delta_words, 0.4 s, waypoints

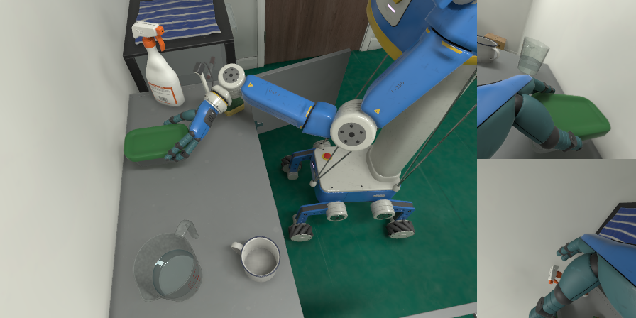R -40 231 851, -40 3 -92, -87 30 39, 96, tips 15 -12 123, 21 106 124, 4 106 125. L -216 559 451, -91 39 -11, -13 -4 99, 91, tips 20 -1 125, 22 -113 121, 4 -101 125. Base. Camera 1452, -5 83 56, 100 6 0

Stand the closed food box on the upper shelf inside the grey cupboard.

R right 0 L right 139 down 3 near 11 tipnear 1 cw 20 tipright 1 close 15t500479500i497508503m504511500 B500500500
